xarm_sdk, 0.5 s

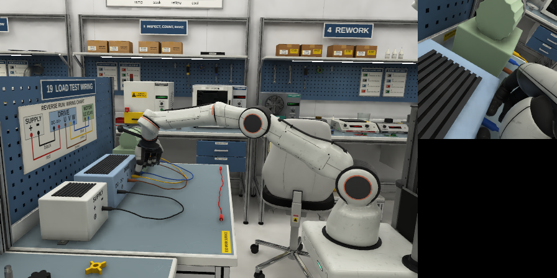R 821 -398 49, 20 2 -98, 7 -100 0, 12, tips 26 42 154, 25 88 157, 9 61 103, -14 58 90, -31 56 82. Base. Camera 492 923 467, 2 -98 -19, -100 -2 2
arm.set_servo_cartesian([821.3, -398.2, 49.4, -179.9, -11.8, 4.0])
arm.set_gripper_position(73)
arm.move_thumb(26.5, 42.0, 154.5)
arm.move_index(25.1, 88.4, 156.6)
arm.move_middle(9.2, 61.4, 103.4)
arm.move_ring(-14.1, 57.7, 90.1)
arm.move_little(-30.9, 55.6, 81.6)
base.move(0.0, 0.0, 0.0)

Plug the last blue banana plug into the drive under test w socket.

arm.set_servo_cartesian([821.6, -397.6, 47.6, -180.1, -11.7, 3.9])
arm.set_gripper_position(59)
arm.move_thumb(26.2, 44.1, 155.2)
arm.move_index(25.0, 88.2, 156.6)
arm.move_middle(9.2, 61.7, 105.0)
arm.move_ring(-14.1, 57.3, 93.6)
arm.move_little(-30.1, 55.1, 84.6)
base.move(0.1, 0.0, 0.0)
